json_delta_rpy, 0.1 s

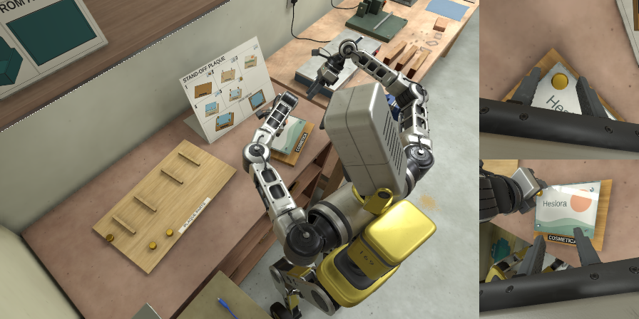R 501 -229 209, 10 58 -81, 68 -64 -37, 43. L 524 -25 63, 19 34 -92, 87 -49 0, 55. Base. Camera -90 514 1030, 48 -33 -81, -57 -82 0

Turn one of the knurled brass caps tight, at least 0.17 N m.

{"left": {"position": {"x": -0.5, "y": -0.3, "z": 0.1}, "rotation": {"roll": -0.9, "pitch": 0.3, "yaw": 11.5}}}
